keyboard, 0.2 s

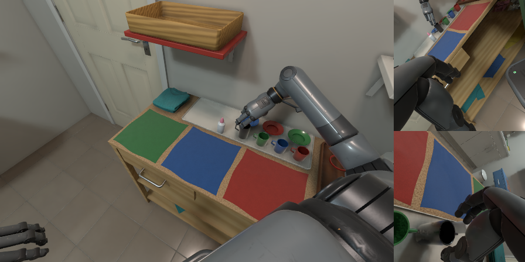R 212 503 507, -19 92 33, -86 0 -51, 56, tips 20 10 124, 27 83 125, 6 81 123, -14 42 56. L -370 420 20, 0 100 1, -79 0 -61, 96, tips 17 13 122, 29 -106 123, 6 -107 125, -18 -107 121. Base. Head -28 48. Camera 604, 0 74 67, 100 0 0

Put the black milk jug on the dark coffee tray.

R> f1 middle 0 1 1
